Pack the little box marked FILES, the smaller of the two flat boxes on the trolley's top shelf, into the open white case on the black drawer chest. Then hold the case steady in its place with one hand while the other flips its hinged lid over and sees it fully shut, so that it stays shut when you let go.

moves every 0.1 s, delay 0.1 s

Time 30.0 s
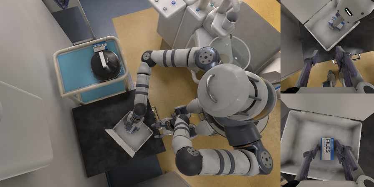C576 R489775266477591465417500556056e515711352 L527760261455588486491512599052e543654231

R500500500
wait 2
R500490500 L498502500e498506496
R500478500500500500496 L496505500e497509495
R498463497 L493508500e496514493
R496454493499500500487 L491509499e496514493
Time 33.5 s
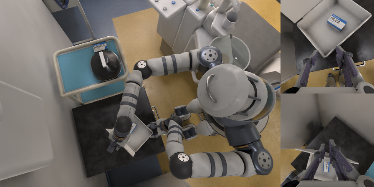C576 R474727244477589462415500552011e506688330 L520770261455588486491511599054e539667226

R525512534503500498500
R523516532
R522519531503499498500
R521524529503499497500
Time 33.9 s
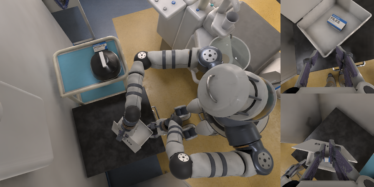C576 R483732256477590464414499552011e507691343 L520770261455588486491511599054e539667226

R519526527
R516530524502500498500
R514531523502500498500
R512531520503500498500e508515516
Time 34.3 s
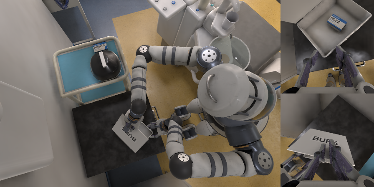C576 R489743266479592466414500552011e509696352 L520770261455588486491511599054e539667226

R510530517 L500501499
R506526512502500499500 L502502499
R504521509 L505503500
R502516506501500499500 L506504500
